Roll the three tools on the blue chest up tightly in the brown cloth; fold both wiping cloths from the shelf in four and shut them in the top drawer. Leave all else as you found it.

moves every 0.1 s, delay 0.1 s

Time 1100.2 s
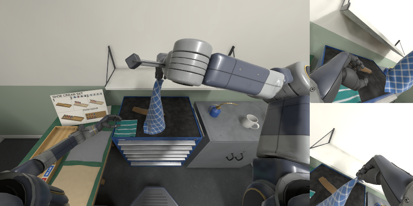C546 R505557342486590540500459591000t513546625i523549625m503552628r487547622l472549609e589542305 L442645346597526504500518402030t515476624i521431625m504431626r487430622l473429609e386600253 E500546

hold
R502500499500501499500
hold
R503501500500500498500
R504501501500501497500
R504501501499502497500
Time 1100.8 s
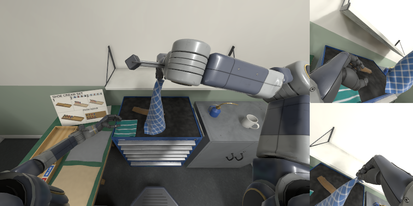C546 R506558342489591540500459591000t513546625i523549625m503552628r487547622l472549609e588541305 L442645346597526504500518402030t515476624i521431625m504431626r487430622l473429609e386600253 E500546

R505502502499502496500
R505503503499501495500
R505503503499501494500
R506504503499502494500
R507504504499503493500
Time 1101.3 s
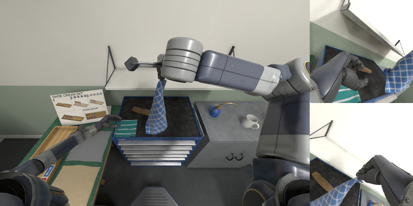C546 R509560345500592538499462592000t513546625i523549625m503552628r487547622l472549609e587539305 L442645346597526504500518402030t515476624i521431625m504431626r487430622l473429609e386600253 E500546

R508504504499503493500
R508505505498503493500
R507505505498503492500
R507505505499503492500
R508505505499503492500
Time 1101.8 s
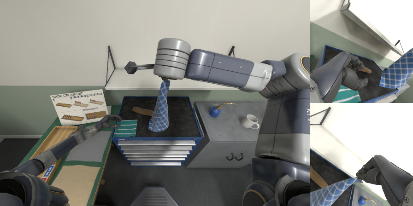C546 R513563348516592535499465594000t513546625i523549625m503552628r487547622l472549609e584536306 L442645346597526504500518402030t515476624i521431625m504431626r487430622l473429609e386600253 E500546

R508506505498503491500
R508506505498503491500
R509505506499503492500
R508505506499503492500
R508506505498503492500
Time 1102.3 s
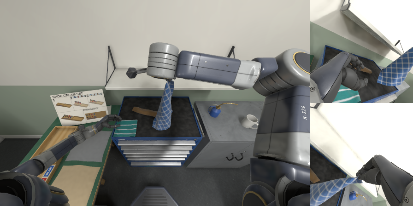C546 R518566352533589531499468595000t512546625i523549625m503552628r487547622l472549609e580535307 L442645346597526504500518402030t515476624i521431625m504431626r487430622l473429609e386600253 E500546

R508505505498503492500
R508505505499503492500
R507505504499502493500
R507504504499502493500
R507504504499502494500
